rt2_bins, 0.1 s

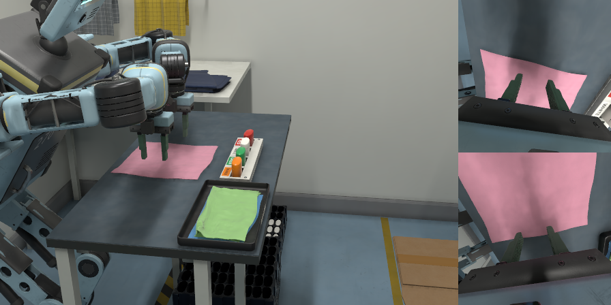R 373 59 56, 1 1 -100, 100 -3 1, 49. L 379 256 52, 0 0 -100, 100 -2 0, 49. Base. Camera 843 -1302 642, -17 91 -38, 98 18 -2

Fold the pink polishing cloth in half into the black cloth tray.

0 129 128 121 128 128 128 142 128 127 121 128 128 128 141 128 128 128
